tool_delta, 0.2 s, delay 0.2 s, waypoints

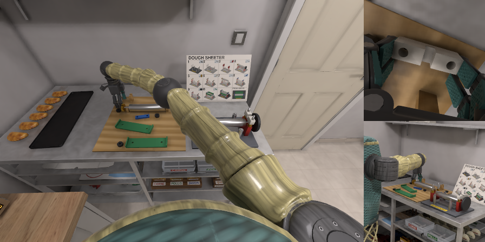R -408 611 783, 0 100 0, -11 0 99, 83. Base. Head -19 45. Camera 1498, 0 71 70, 100 0 0

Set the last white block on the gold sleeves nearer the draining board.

R494497454501500501491 B500500500
